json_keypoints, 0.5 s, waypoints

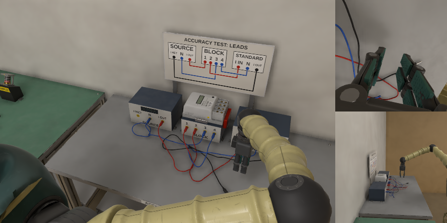R 659 -527 103, 0 0 -100, -100 2 0, 34. Base. Camera -144 -604 975, 71 35 -61, 42 -91 -4
{"arm": {"points": [658.2, -527.0, 222.8, 685.6, -527.2, 102.8, 631.6, -526.2, 102.7]}, "base": [0.0, 0.0, 0.000]}

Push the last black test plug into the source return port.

{"arm": {"points": [595.9, -483.3, 183.5, 616.1, -499.8, 63.3, 574.2, -465.8, 63.7]}, "base": [0.1, 0.0, 0.000]}
